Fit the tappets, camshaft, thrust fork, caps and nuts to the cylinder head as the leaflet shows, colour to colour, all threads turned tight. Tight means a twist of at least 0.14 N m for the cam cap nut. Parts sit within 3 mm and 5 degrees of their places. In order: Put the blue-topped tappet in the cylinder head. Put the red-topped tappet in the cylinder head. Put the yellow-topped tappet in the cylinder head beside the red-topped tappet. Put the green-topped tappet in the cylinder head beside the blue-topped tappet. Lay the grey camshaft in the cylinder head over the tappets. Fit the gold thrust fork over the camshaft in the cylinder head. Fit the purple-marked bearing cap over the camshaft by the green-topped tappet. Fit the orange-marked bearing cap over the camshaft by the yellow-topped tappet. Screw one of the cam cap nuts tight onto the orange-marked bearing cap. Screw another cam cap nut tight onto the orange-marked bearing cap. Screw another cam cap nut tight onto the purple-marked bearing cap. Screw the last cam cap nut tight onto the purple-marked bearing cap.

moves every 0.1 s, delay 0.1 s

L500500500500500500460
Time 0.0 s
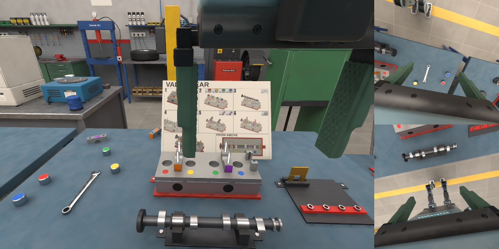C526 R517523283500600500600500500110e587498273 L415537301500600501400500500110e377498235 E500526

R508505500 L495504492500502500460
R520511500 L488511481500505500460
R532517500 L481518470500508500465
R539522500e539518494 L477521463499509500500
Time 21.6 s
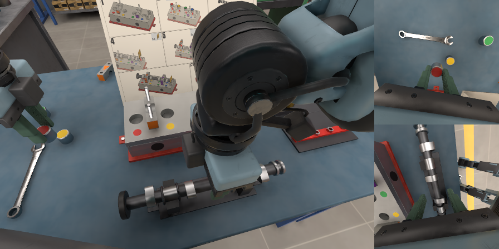C552 R511575281500600500524500403054e587511281 L431573304500600500487500599029e364534264 E508551

L549486516500496500500e535483541
L549486515500496499500e537482536
L548487515500496499500
L548487515501496500500
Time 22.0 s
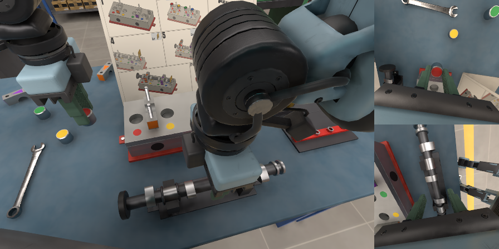C552 R511575281500600500524500403054e587511281 L453567310500600500481500598029e379527283 E508551

L546489514501497500500
L537497511501497500500
L525505507
L511506504
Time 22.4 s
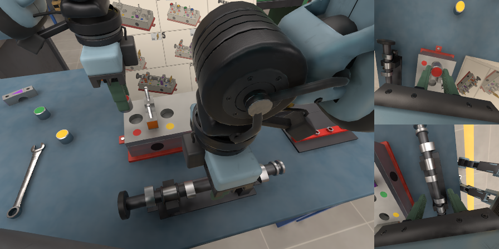C552 R511575281500600500524500403054e587511281 L470564316499600500476500597029e396523294 E508551

L503503501500500499500
L500501500
hold
hold
L499512500e497502499
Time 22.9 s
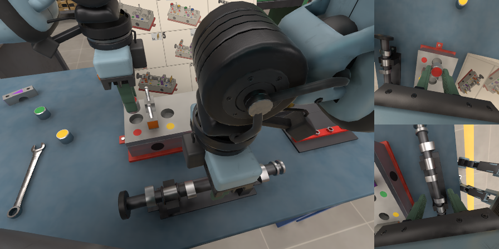C552 R511575281500600500524500403054e587511281 L472565316500600500476500597029e399524296 E508551

L499522499
L499522499
L500517500
L500514500
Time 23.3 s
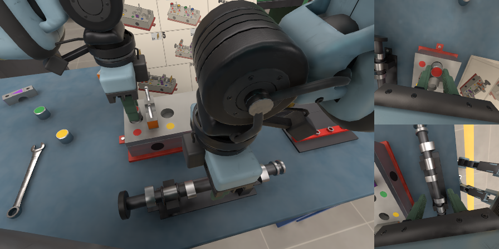C552 R511575281500600500524500403054e587511281 L472573316500600500476500597029e398526296 E508551

L500513500
L500508500
hold
hold
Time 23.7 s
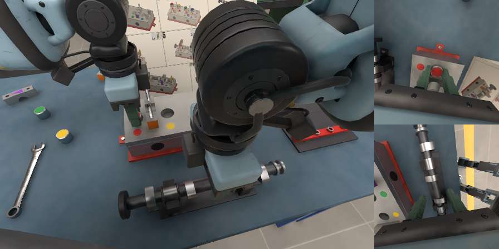C552 R511575281500600501524501403054e587511281 L472577316500600500476500597029e398529296 E508551

L500502500500500500523
hold
hold
hold
hold
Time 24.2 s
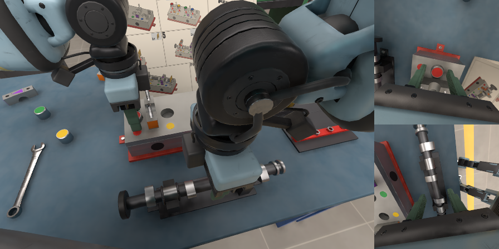C552 R511575281500600500524500403054e587511281 L472577316500600500476500597051e397529296 E508551

hold
L498494501
L496482501
L485481500
L468494498e475497484
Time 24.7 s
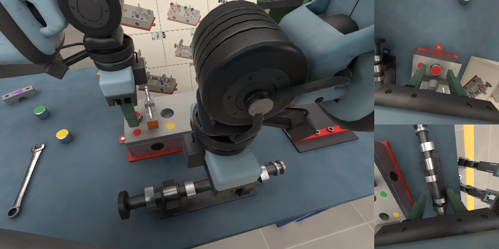C552 R511575281500600500524500403054e587511281 L470572316500600500476500597052e397527296 E508551

L456507497
L453512497
L454513498
L454513498
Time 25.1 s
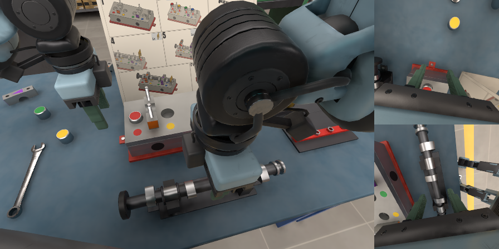C552 R511575281500600500524500403054e588511281 L452575315500600501476500597052e383529287 E508551

L454513498
L454512497
L459511498e477506472
L468508498e484503477
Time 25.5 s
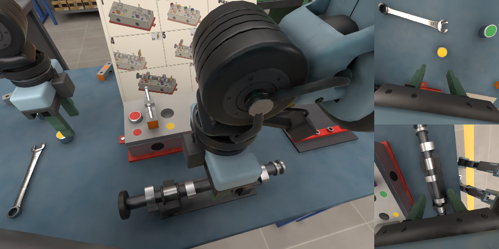C552 R511575281500600500524500403054e588511281 L432581314500600501476499597052e370535273 E508551

L480505499
L491503500
hold
hold
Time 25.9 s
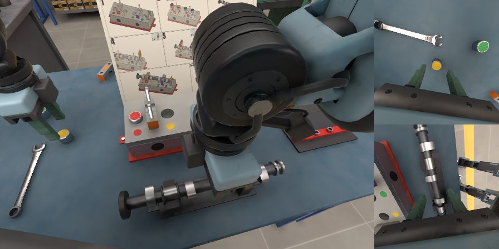C552 R511575281500600500524500403054e587512281 L425583314500600501476499597052e365536266 E508551

hold
L499509499499500500500
L498518499
L499520499
L500515500
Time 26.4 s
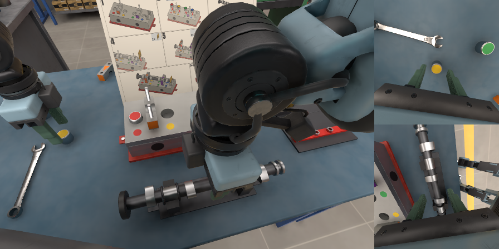C552 R511575281500600500524500403054e587512281 L425587314500600500476500597052e365537266 E508551

L500508500
hold
hold
L500500500500500500460
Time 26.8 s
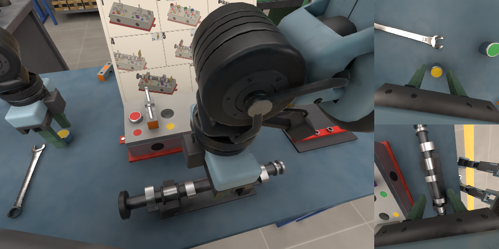C552 R511575281500600500524500403054e587511281 L425591314500600500476500597052e364539266 E508551

L500500500500500500460
L500500500500500500460
L500500500500500500465
hold
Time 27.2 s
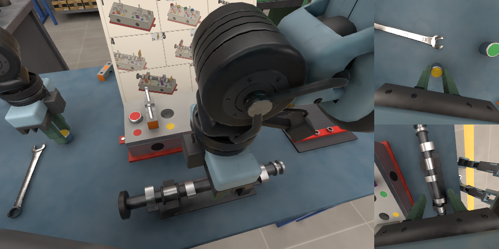C552 R511575281500600500524500403054e587512281 L425591314500600500476500597029e364539266 E508551

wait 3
L501484500
L505468501
L518462502
L532465503e519483525
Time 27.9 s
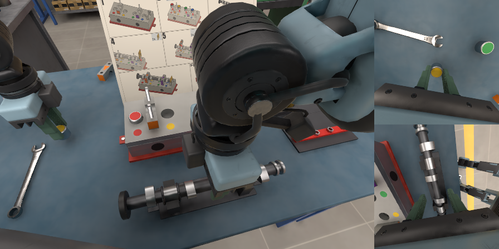C552 R511575281500600500524500403054e588512281 L425584314500600500476500597028e365537267 E508551

L542469505e525481531
L546472505e530482533
L547475504e534482532
L548475505501500500500
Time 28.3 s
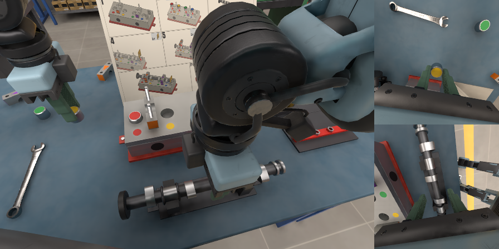C552 R511575281500600500524500403054e587511281 L442570315500600500476500597028e375529279 E508551

L547475505
L547474505
L548475505
L548476505e544480518
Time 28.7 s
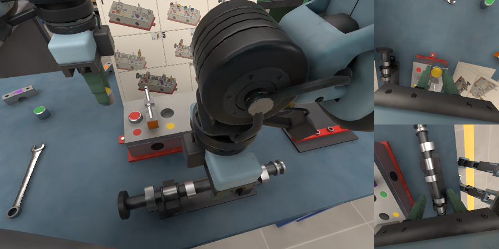C552 R511575281500600500524500403054e587511281 L460561317500600500476500597028e392521291 E508551

L548477505e546480515
L547484505e544484512
L537507503
L524530502
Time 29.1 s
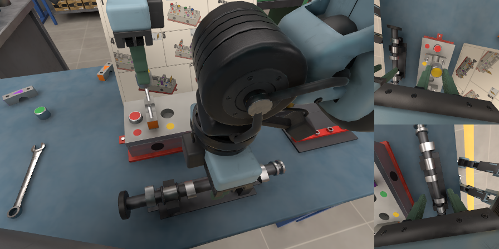C552 R511575281500600500524500403054e587511281 L483550320500600500476500597028e411514299 E508551

L510538501
L503532500
L500519500
hold
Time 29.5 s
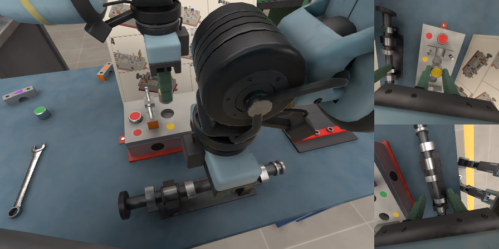C552 R511575281500600500524500403054e587512281 L490564320500600500476500597028e416520302 E508551

L499501500
hold
hold
hold
L500511500
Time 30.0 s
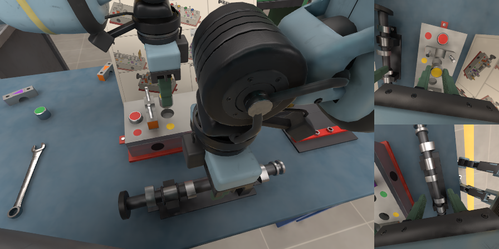C552 R511575281500600500524500403054e587511281 L489566320500600500476500597028e415521302 E508551

L499522500
L498523500e497508501
L499517500
L500514500
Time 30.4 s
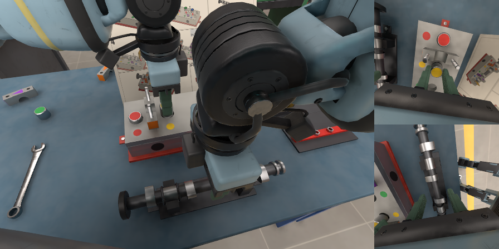C552 R511575281500600500524500403054e587512281 L489573320500600500476500597028e415525302 E508551

L500513500
L500508500
hold
hold
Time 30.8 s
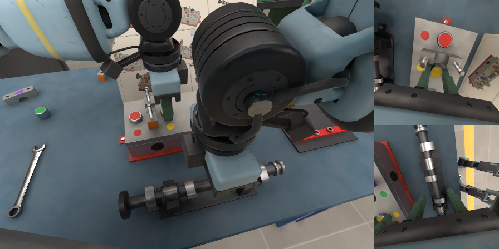C552 R511575281500600500524500403054e587512281 L489577321500600500476500597028e414527303 E508551

L499502500500500500524
hold
L500501500
hold
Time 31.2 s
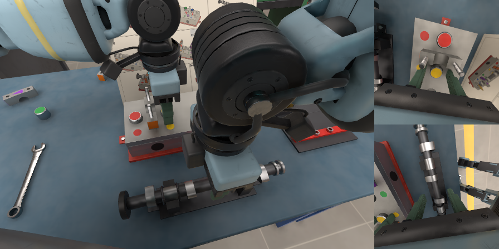C552 R511575281500600500524500403054e587512281 L489577321500600500476500597052e414527303 E508551

L501492500
L501476500
L495460501
L486454502e492477492
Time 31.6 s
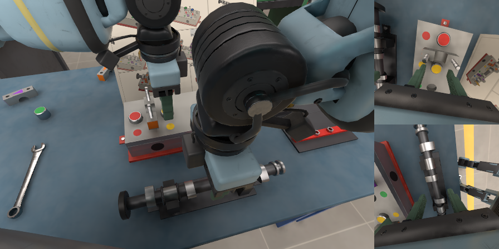C552 R511575281500600500524500403054e587512281 L489571321500600500476500597052e414525302 E508551

L472463505
L457483507
L448501508
L446510508e457511482
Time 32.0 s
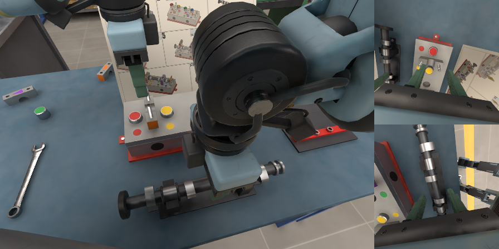C552 R511575281500600500524500403054e587511281 L474559323500600501476499597052e406519298 E508551

L446512508e458511479
L446512508e463512479
L446513508e464514477
L446513508e468511476
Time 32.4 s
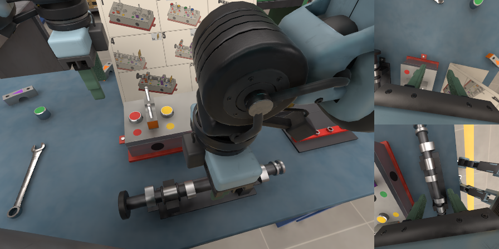C552 R511575281500600501524501403054e587512281 L451564326500600501476499597052e388524289 E508551

L446513508499500500500
L447512508
L447512508
L446513508
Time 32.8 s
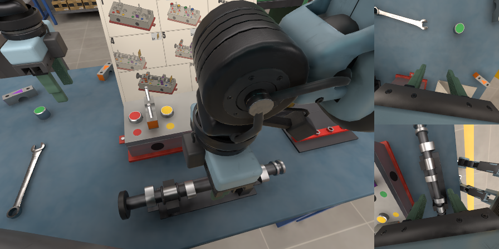C552 R511575281500600500524500403054e587511281 L428569329501600500476500597052e375530279 E508551

L447514508
L448516508e486505480
L459520507
L476525504
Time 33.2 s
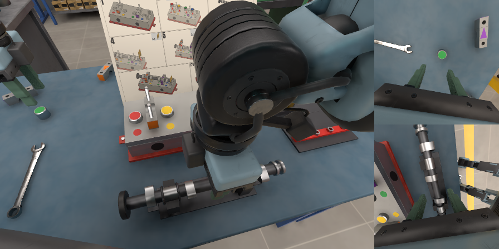C552 R511575281500600500524501403054e588511281 L405576333500600500476500597052e367534269 E508551

L491523501
L498511500
L500502500
hold
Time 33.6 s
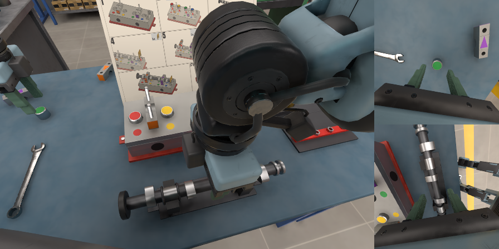C552 R511575281500600500524500403054e587511281 L401583334500600500476500597052e365536266 E508551

hold
L499509500
L498517499
L498519499
L499514500
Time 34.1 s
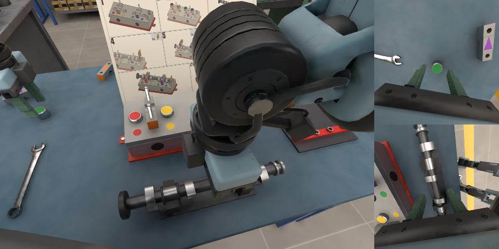C552 R511575281500600500524500403054e587511281 L401587333500600500476500597052e364537266 E508551

L500508500
hold
hold
L500500500
L500500500500500500460
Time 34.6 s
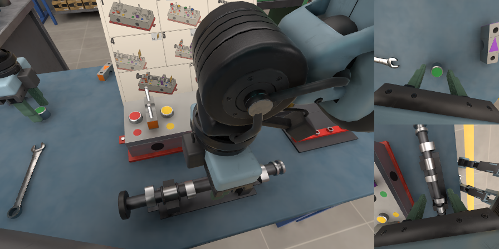C552 R511575281500600500524500403054e587511281 L401590333500600500476500597052e364539265 E508551

L500500500500500500460
L500500500500500500460
L500500500500500500466
hold
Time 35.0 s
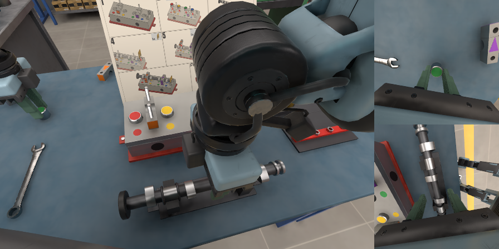C552 R511575281500600500524500403054e587511281 L401590333500600500476500597029e364539265 E508551

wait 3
L503485502
L508472504
L523471511
Re500500500 L537478518e521488529
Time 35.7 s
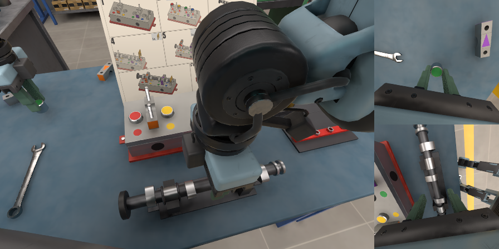C552 R511575281500600500524500403054e587511281 L403583335500600500476500597029e365537267 E508551

L544482522e527487534
L545483521e529488532
L546484518
L547483514
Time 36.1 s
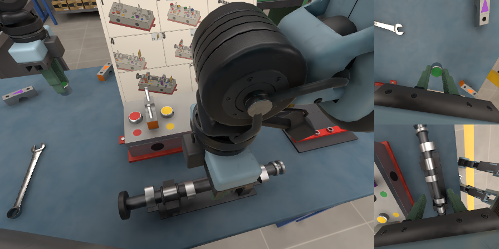C552 R511575281500600500524500403054e587511281 L419576343500600500476500597029e376532280 E508551

L549482509
L549482504
L549483497e528488517
L549483492e526486513
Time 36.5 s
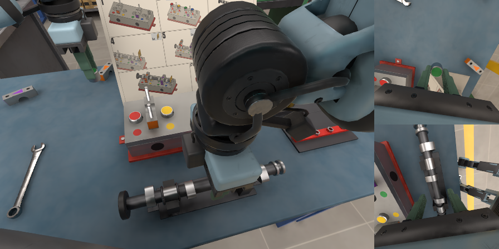C552 R511575281500600500524500403054e587511281 L443568347500600500476500597029e389528291 E508551

L548483488
L547483485500500500500
L546483483
L546484482e529487509
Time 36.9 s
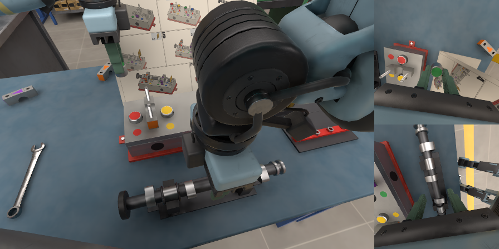C552 R511575281500600500524500403054e587511281 L464560341500600500476500597029e401523297 E508551

L546484482e530485507
L547483483
L547483483
L547484482
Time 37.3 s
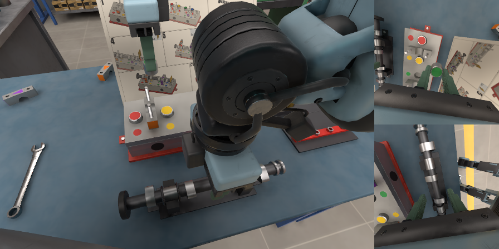C552 R511575281500600500524500403054e587511281 L484553334500600500476500597029e414517301 E508551

L547488482501500500500
L545495483e536491501
L533515487e523501502
L520534493e511514505
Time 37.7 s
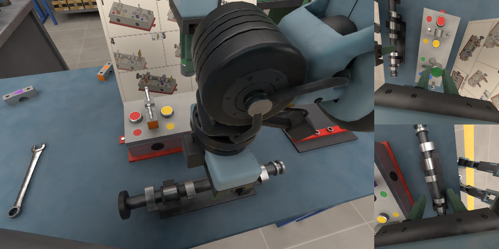C552 R511575281500600500524500403054e587512281 L503550326500600501476499597029e431514302 E508551

L508540497e502519506
L502532499e498514504
L499518500e496508502
Le498504501
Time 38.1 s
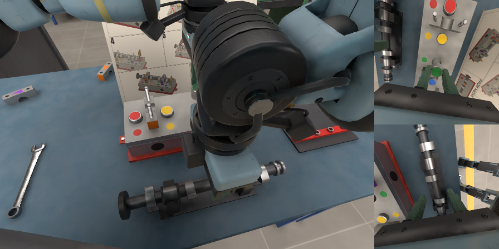C552 R511575281500600500524500403054e587511281 L507565325500600500476500597029e433519304 E508551

L500500500
hold
hold
hold
L500511500
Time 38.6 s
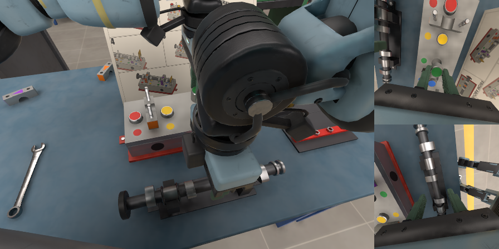C552 R511575281500600500524500403054e587511281 L507565325500600500476500597029e433520304 E508551

L500522500
L500523500
L500517501
L500514500
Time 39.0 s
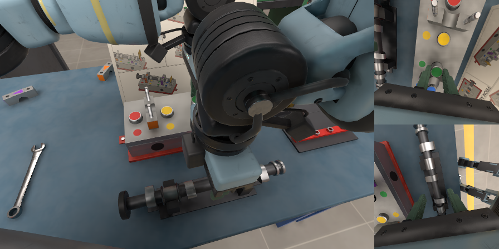C552 R511575281500600500524500403054e587511281 L507573325500600500476500597029e433524305 E508551

L500512499
L500507500
hold
hold
R500510501499501500500
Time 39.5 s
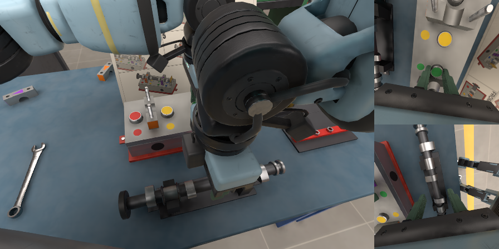C552 R511575281500600500524500403054e587512281 L507577325500600500476500597029e432527306 E508551

R500519502
R500525501
R500525500
R500521500
